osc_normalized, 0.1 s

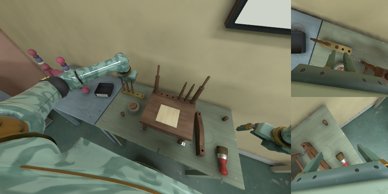R 428 -386 192, 32 -12 -94, -37 -93 -1, 110. L 572 301 185, 37 4 -93, 9 -100 0, 25. Base. Head 21 52. Camera 136 27 648, 58 22 -79, 36 -93 0

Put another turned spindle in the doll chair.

[0.000, 0.000, 0.000, 0.000, 0.000, 0.000, -1.00, 0.030, 0.019, -0.058, -0.006, 0.003, 0.011, 0.55, 0.000, 0.000, 0.000, 0.000, 0.000]
